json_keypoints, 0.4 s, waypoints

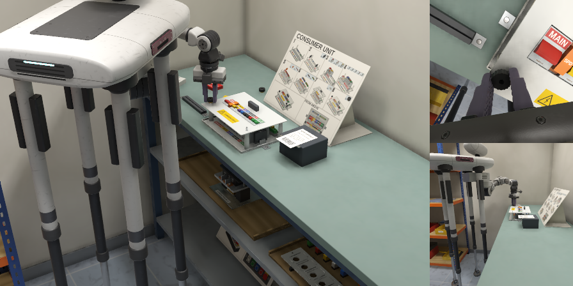R 477 -161 93, 0 0 -100, 8 -100 0, 23. Base. Camera -1425 -893 1077, 81 31 -50, 34 -94 -3
{"arm": {"points": [476.3, -160.4, 212.8, 475.2, -139.2, 92.8, 478.6, -182.0, 92.8]}, "base": [0.0, 0.0, 0.000]}

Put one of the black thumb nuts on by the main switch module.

{"arm": {"points": [476.6, -159.7, 211.3, 488.5, -147.5, 91.3, 465.3, -172.8, 91.3]}, "base": [-0.3, -0.3, 0.000]}
